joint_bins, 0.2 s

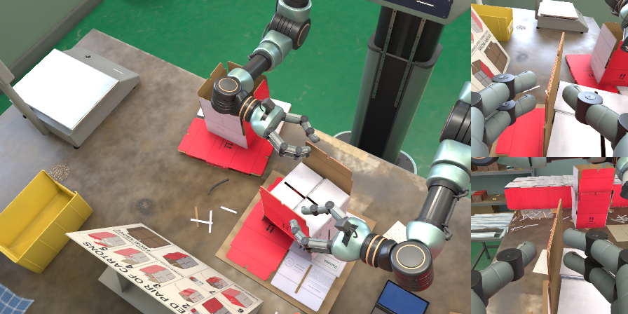R joints 6 6 99 86 -90 14, 453 -37 287, 2 99 -16, 100 -2 1, 23, tips 0 -20 145, 12 20 146, -12 20 146. L joints 44 3 49 74 -94 4, 624 44 287, -3 -95 -32, -100 1 6, 22, tips 0 20 145, 12 -19 147, -12 -19 146. Torso joints 893. Base. Camera 943 203 1151, -37 -36 -85, -55 83 -12

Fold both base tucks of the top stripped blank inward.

128 128 128 128 128 126 30 128 130 128 128 126 128 128 126 128 128 128 128 128 128 128 28 128 125 128 128 130 128 128 130 128 128 128 128 128
